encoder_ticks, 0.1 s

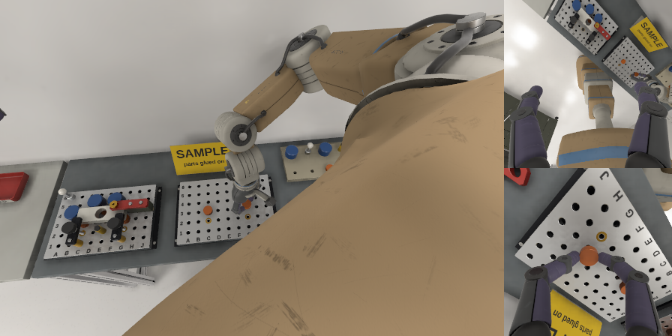R joints 57 35 -103 108 -66 -36 66, 240 -236 63, 0 0 -100, -4 100 0, 23, tips 0 -19 146, 0 20 146. L joints 147 -9 -136 75 -49 68 -94, 402 77 527, 0 0 -100, 0 -100 0, 126, tips 0 75 146, 0 -74 147. Torso joints 670. Base. Head -49 60. Camera 59 -52 723, 33 -37 -87, -75 -66 0
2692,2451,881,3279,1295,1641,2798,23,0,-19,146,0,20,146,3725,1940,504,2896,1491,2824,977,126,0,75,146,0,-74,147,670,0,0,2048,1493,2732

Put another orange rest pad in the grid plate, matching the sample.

2688,2453,880,3274,1302,1639,2789,8,0,-9,142,0,5,140,3725,1940,504,2896,1491,2824,977,126,0,75,146,0,-74,147,670,0,0,2048,1493,2731
